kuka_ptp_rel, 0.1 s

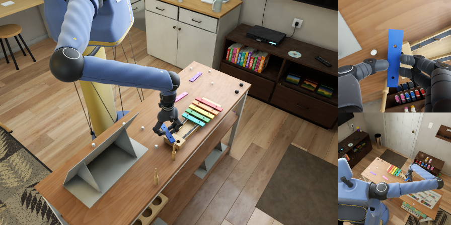R joints 79 78 -106 113 -66 -13 85, 530 -560 87, 0 -1 -100, 79 61 -1, 20, tips 0 -24 159, 15 19 160, -15 19 161. Torso joints 862. Base. Camera 700 -1465 1131, -13 71 -70, 98 18 1

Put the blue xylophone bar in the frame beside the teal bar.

PTP_REL {A1 0.77, A2 -2.34, A3 -0.17, A4 -0.31, A5 -0.78, A6 0.16, A7 -1.12}
GRIP(5.2)
